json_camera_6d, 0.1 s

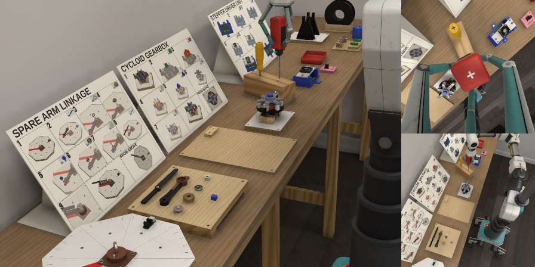R 272 -307 1848, 5 83 56, 98 7 -20, 38, tips 0 -27 197, 36 5 200, 1 12 194. Camera 770, -6 -89 -44
{"arm": {"position": [0.272, -0.307, 1.848], "rotation": [0.205, -0.556, 0.805, 0.977, 0.070, -0.200], "gripper": 0.038, "thumb": [0.000, -0.027, 0.197], "index": [0.036, 0.005, 0.200], "middle": [0.001, 0.012, 0.194]}}

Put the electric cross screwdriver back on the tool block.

{"arm": {"position": [0.269, -0.304, 1.852], "rotation": [0.258, -0.566, 0.783, 0.966, 0.122, -0.230], "gripper": 0.023, "thumb": [-0.001, 0.007, 0.185], "index": [-0.019, -0.021, 0.175], "middle": [0.028, -0.010, 0.176]}}
